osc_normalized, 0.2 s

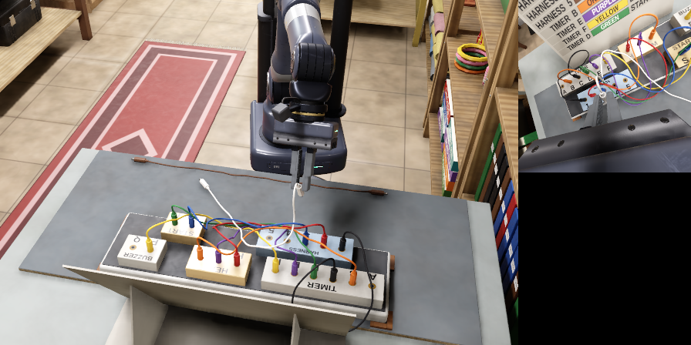R 653 -14 315, 47 -8 -88, -37 -92 -11, 11. Base. Camera 1468 -109 1022, -77 2 -64, 2 100 1

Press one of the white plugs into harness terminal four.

[0.097, -0.110, -0.032, -0.173, -0.198, 0.131, 1.00, 0.000, 0.000, 0.000]
